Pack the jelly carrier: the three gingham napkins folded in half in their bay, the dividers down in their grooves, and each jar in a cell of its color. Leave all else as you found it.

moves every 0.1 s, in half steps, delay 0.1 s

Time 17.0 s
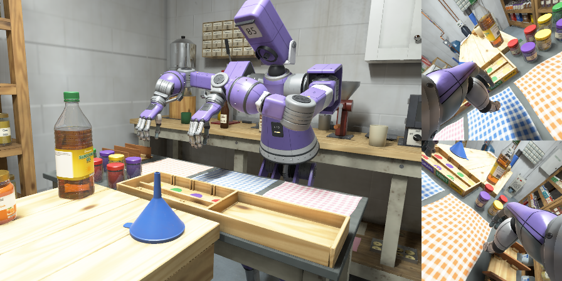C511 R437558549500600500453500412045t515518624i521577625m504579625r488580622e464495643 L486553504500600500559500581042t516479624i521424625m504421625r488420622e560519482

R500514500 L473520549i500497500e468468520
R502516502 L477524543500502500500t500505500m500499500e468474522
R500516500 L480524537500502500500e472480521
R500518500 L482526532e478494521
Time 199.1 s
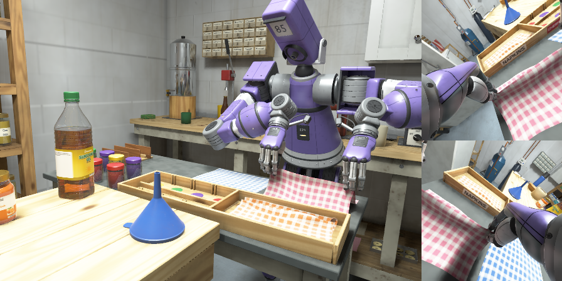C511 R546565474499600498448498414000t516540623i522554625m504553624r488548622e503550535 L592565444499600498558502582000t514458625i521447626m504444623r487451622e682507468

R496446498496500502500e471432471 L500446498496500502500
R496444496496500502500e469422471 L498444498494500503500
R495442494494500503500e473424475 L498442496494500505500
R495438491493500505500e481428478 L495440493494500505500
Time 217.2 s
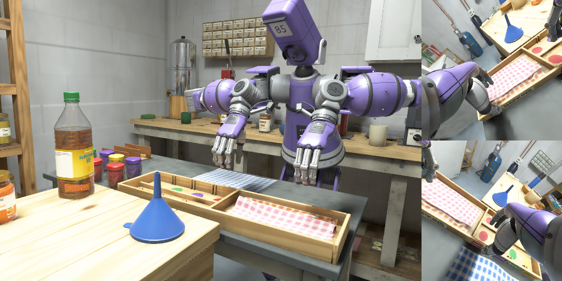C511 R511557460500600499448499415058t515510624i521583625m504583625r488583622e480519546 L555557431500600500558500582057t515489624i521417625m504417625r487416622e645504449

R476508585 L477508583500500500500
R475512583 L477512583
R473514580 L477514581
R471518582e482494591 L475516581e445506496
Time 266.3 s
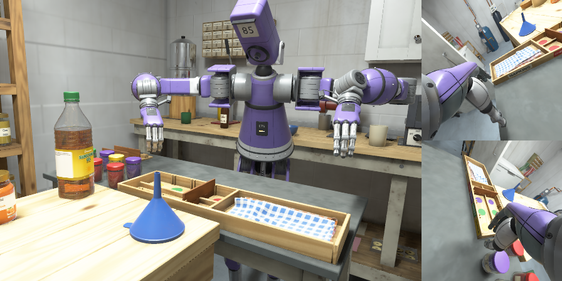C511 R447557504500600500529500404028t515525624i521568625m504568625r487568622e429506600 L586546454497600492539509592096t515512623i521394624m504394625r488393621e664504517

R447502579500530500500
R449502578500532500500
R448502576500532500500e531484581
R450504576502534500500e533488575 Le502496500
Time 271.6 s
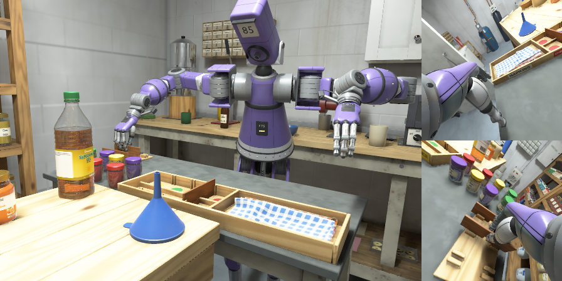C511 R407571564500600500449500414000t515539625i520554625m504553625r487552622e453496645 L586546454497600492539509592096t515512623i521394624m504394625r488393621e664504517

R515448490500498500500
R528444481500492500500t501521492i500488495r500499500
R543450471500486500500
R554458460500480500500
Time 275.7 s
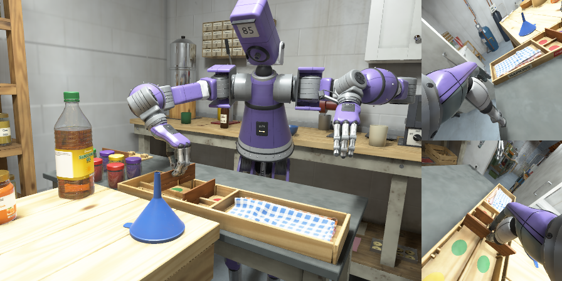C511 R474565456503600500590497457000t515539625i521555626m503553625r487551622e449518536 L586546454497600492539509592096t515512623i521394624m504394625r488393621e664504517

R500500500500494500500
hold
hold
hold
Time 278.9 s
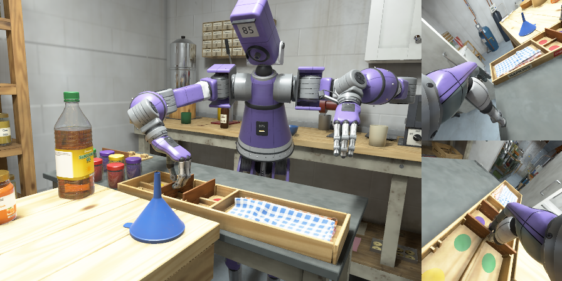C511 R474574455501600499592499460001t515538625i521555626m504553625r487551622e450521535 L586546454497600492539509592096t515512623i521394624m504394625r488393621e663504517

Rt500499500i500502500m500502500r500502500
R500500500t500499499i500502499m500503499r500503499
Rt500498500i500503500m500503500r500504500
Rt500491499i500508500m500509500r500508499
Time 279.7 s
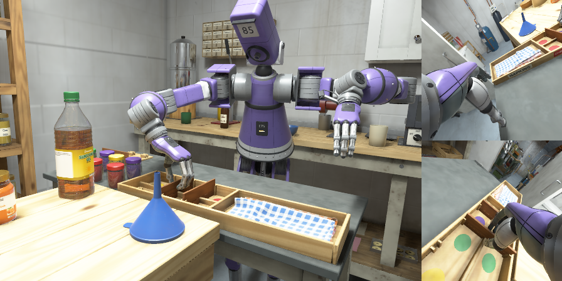C511 R474574455501600500592499460026t515526625i521567625m504567626r487567622e450521535 L586546454497600492539509592096t515512623i521394624m504394625r488393621e663504517

hold
R500488500
R500474500
R500460500500502500500
R496458504500506502500
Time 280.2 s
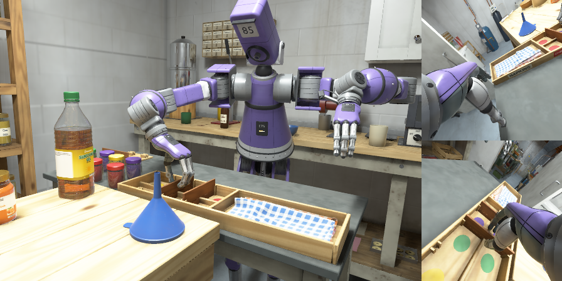C511 R474570455501600500591499460026t515526625i521567625m504568626r487568622e450519535 L586546454497600492539509592096t515512623i521394624m504394625r488393621e663504517

R484460520500518502500
R472464539500530500500e445478567
R457470563500536500500
R446474577502536500500
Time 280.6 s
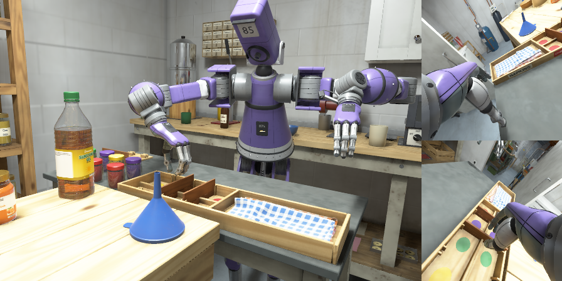C511 R470562461500600499584500446026t515526625i521567625m504568626r487568622e440515547 L586546453497600492539509592096t515512623i521394624m504394625r488393621e664504517

R443480583502536500500
R449486578500536500500
R452492576500536500500
R456494573502536498500
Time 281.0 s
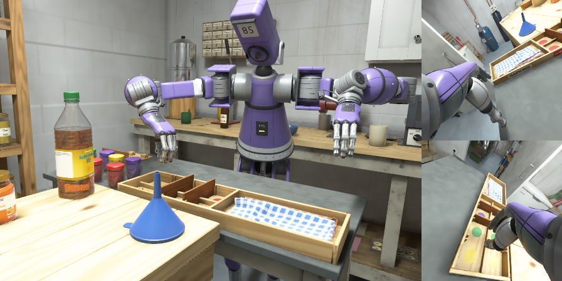C511 R459558477499600499568500426026t515526625i521567625m504568626r487568622e430512568 L586546454497600492539509592096t515512623i521394624m504394625r488393621e664504517

R458496573502534498500
R460498573500534500500
R460498571500536500500
R458498571502536500500
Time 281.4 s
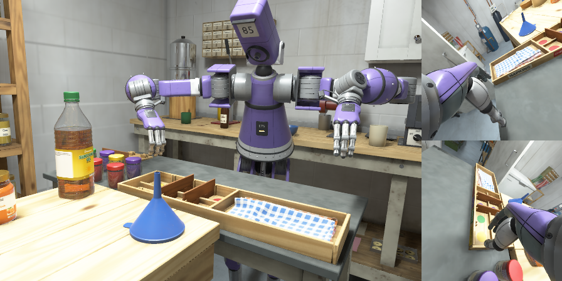C511 R450558492500600499547500412026t515526625i521567625m504568626r487568622e428509588 L586546454497600492539509592096t515512623i521394624m504394625r488393621e664504517

R456498571502536500500
R454500572500536500500
R452500570500534500500
R445500569500534500500
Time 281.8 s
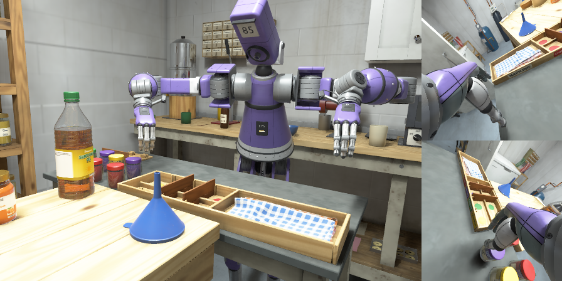C511 R440557507500600500522500403026t515526625i521567625m504568626r487568622e430504606 L586546454497600492539509592096t515512623i521394624m504394625r488393621e664504517

R443502567500536500500e520486570
R439504569502536500500e526484571
R437504568500536500500e528484565
R436508570502536500500e526486555
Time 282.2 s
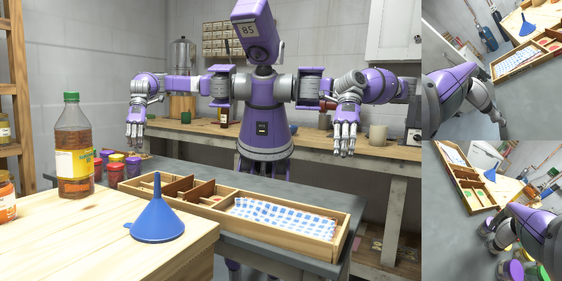C511 R428558521500600500497500400026t515526625i521567625m504568626r487568622e435501620 L586546454497600492539509592096t515512623i521394624m504394625r488393621e664504517

R437506566500536500500e528484553
R435508566500536500500e528484547
R441512561502534500500e525486539
R438508559500532500500e522490532
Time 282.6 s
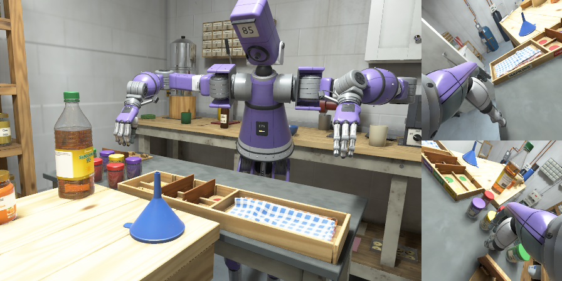C511 R416559534500600500472500404026t515526625i521567625m504568626r487568622e440498629 L586546454497600492539509592096t515512623i521394624m504394625r488393621e664504517

R437516562500526500500e519494528
R435520562500522500500
R444526555502520500500
R456530541502518502500
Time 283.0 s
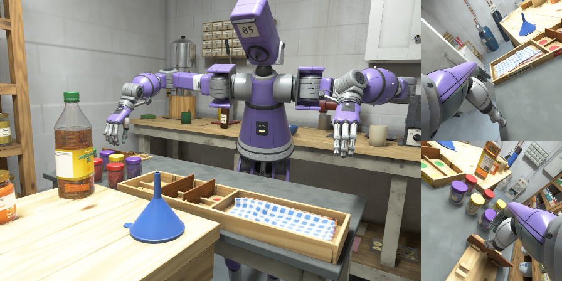C511 R402563546501600500455500411026t515526625i521567625m504568626r487568622e443497634 L586546454497600492539509592096t515512623i521394624m504394625r488393621e664504517

R476530523500512502500
R491532507
R500534500
R500534498
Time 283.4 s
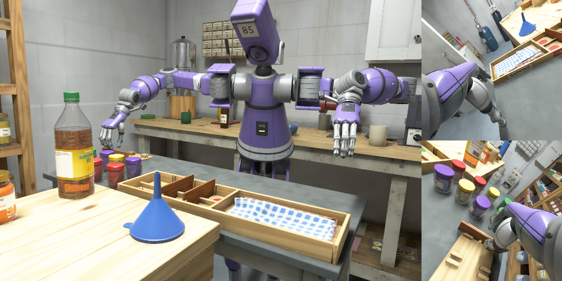C511 R398569550500600500449500414026t515526625i521567625m504568626r487568622e443497633 L586546454497600492539509592096t515512623i521394624m504394625r488393621e664504517

R500530500
R500522500
hold
hold
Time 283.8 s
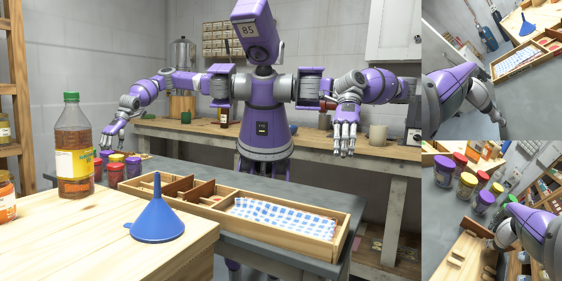C511 R398575550500600500449500414026t515526625i521567625m504568626r487568622e442497632 L586546454497600492539509592096t515512623i521394624m504394625r488393621e664504517

R500500500
hold
Rt500504500i500497500m500496500r500497500
Rt500506500i500495500m500494500r500495500
Rt500506500i500495500r500495500
Rt500506500i500495500m500494500r500495500
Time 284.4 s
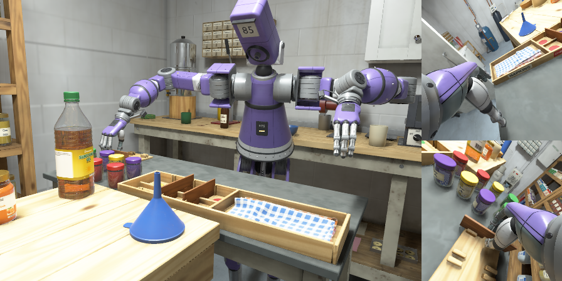C511 R398575550500600500449500414019t515530625i521564625m504563626r487564622e442497632 L586546454497600492539509592096t515512623i521394624m504394625r488393621e664504517

Rt500505500i500495500m500494500r500495500
Rt500505500i500495500m500494500r500495500
Rt500505500i500494500m500494500r500495500
Rt500505500i500494500m500494500r500495500
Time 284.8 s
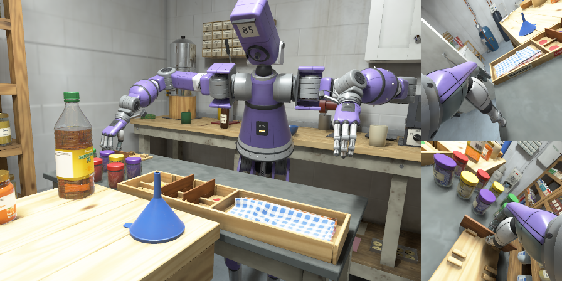C511 R398575550500600500449500414006t515536625i521558626m504557626r487559622e442497632 L586546454497600492539509592096t515512623i521394624m504394625r488393621e664504517

Rt500505500i500494500m500495500r500495500
Rt500504499i500498499m500498499r500493500
Rt501512495i499495497m500496497r500494500
Rt502520491i499492495m500495496r501497499
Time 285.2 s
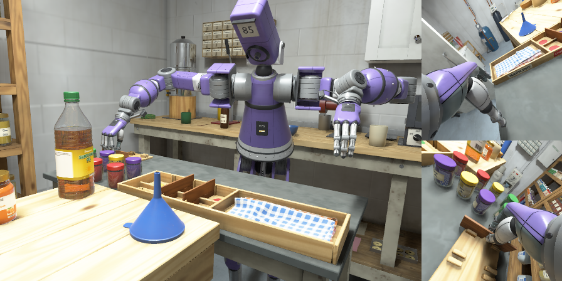C511 R398575550500600500449500414002t515537626i521554626m504554626r487553622e442497632 L586546454497600492539509592096t515512623i521394624m504394625r488393621e664504517

Rt503523491i499490496m500494497r501495498
Rt503521491
Rt502520492m501494497
hold
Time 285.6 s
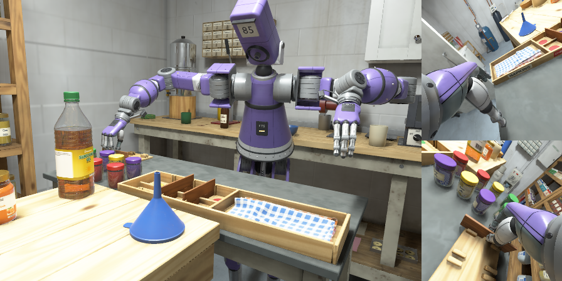C511 R398575550500600500449500414000t515539624i521553625m504553626r487553623e442497632 L586546454497600492539509592096t515512623i521394624m504394625r488393621e664504517

hold
R500496500
R500490500
R500482500
R502472500e507500509
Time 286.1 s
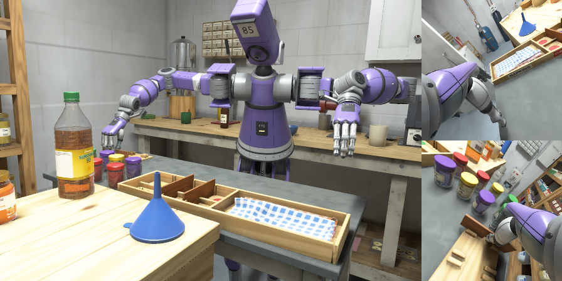C511 R398573550500600500449500414000t515539624i521553625m504553625r487552623e442497632 L586546454497600492539509592096t515512623i521394624m504394625r488393621e664504517

R506460497500502500500r501494497e510502513
R511450495
R523446487500496500500
R536446480500488500500m500496498r501498499
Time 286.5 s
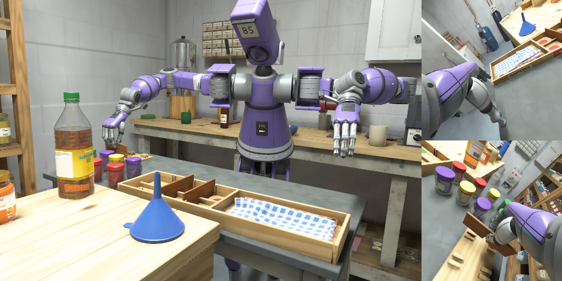C511 R401564549500600500449500414000t516539624i521554625m504552625r487549621e444496635 L586546454497600492539509592096t515512623i521394624m504394625r488393621e663504517

R551452468500484500500
R558462463500480500500
R560476459502474498500
R559486455500468498500
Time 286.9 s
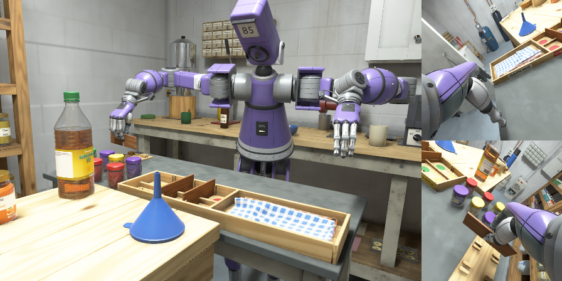C511 R412556542500600500462500407000t516539624i521554625m504552625r488550621e444495634 L586546454497600492539509592096t515512623i521394624m504394625r488393621e663504517

R557492449500464500500e479516474
R554494447500464500500
R552496446500464500500
R548498448500464498500
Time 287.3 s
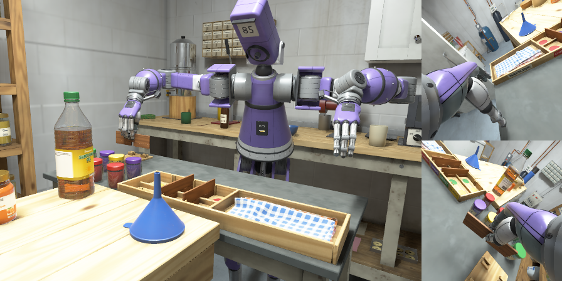C511 R423554532499600501487500401000t516539624i521554625m504552625r488550621e439498628 L586546454497600492539509592096t515512623i521394624m504394625r488393621e663504517

R546498446500464498500
R544498447500464500500t500520492i499489495r500499499
R544500445500464500500
R540498445498464500500
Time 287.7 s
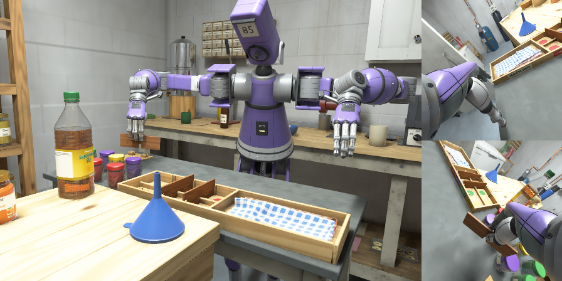C511 R433554521500600500513501401000t515539624i520555625m504553625r488550621e434501618 L586546454497600492539509592096t515512623i521394624m504394625r488393621e663504517

R536500444500464498500
R534498442500466500500
R535500440500464500500
R533500438498466500500
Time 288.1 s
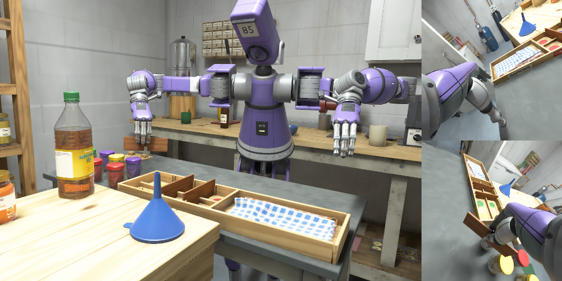C511 R440554509500600500538500407000t515539624i520555625m504553625r488550621e429504604 L586546454497600492539509592096t515512623i521394624m504394625r488393621e663504517

R531500434498464500500
R528500430500464500500
R524502427500464500500
R524504425500464500500
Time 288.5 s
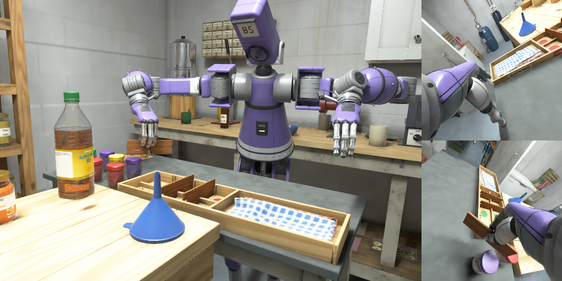C511 R446554495500600500560500420000t515539624i520555625m504553625r488550621e428509586 L586546454497600492539509592096t515512623i521394624m504394625r488393621e663504517

R524504425500464500500e510512398
R524504425500464500500e517506399
R525506423498466500500t499519492i500488495
R528512424498468500500
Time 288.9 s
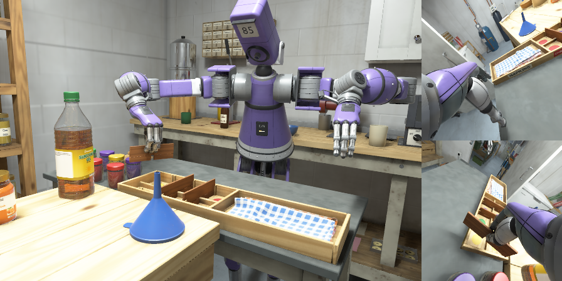C511 R451555479501600500578500438000t515539624i520555625m504553625r488550621e431511565 L586546454497600492539509592096t515512623i521394624m504394625r488393621e663504517

R530518430498466498500
R527526439498468498500
R517530458498480498500
R510530479498490500500
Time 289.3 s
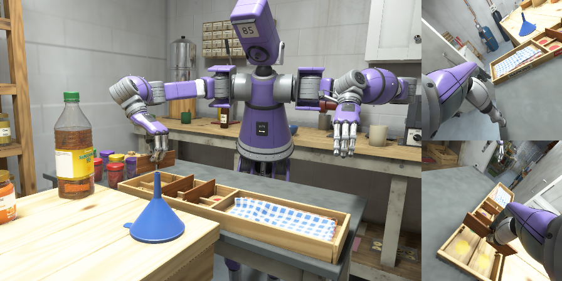C511 R457560467503600499590497456000t515539624i521555625m504553625r487551621e440514547 L586546453497600492539509592096t515512623i521394624m504394625r488393621e664504517

R503526494
R502520498
R500510500
R500504500
